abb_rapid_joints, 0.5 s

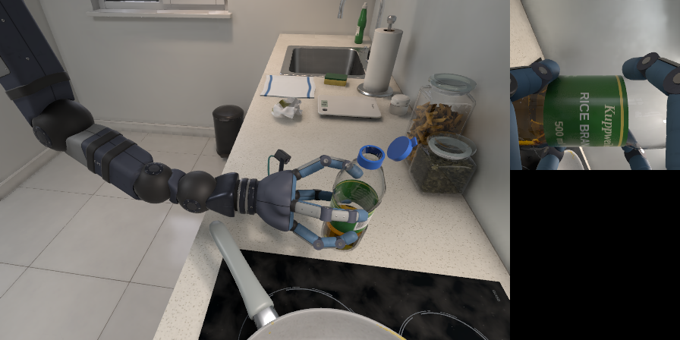R joints 34 9 70 -17 10 56, 536 -245 160, 96 -29 0, -25 -82 52, 86, tips 0 -54 147, 50 -6 146, -4 48 146, -49 2 146. Torso joints 628. Base. Camera 338 -560 488, 11 79 -60, 99 -15 -1
MoveAbsJ [33.8,9.4,70.3,-17.2,9.8,55.8], vmax, fine, tool0;
g_MoveTo 86.1;
Set_thumb [0.0,-54.1,146.7];
Set_index [49.6,-5.6,146.4];
Set_middle [-4.0,48.0,146.3];
Set_ring [-48.6,1.7,146.3];
Set_torso [627.9];
Set_base [0.0,0.0,0.0];

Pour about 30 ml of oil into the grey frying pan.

MoveAbsJ [44.1,12.5,63.7,-27.2,12.2,73.7], vmax, fine, tool0;
g_MoveTo 71.3;
Set_thumb [0.0,-48.5,146.3];
Set_index [35.6,3.4,144.4];
Set_middle [4.8,36.0,144.3];
Set_ring [-36.6,-3.1,144.3];
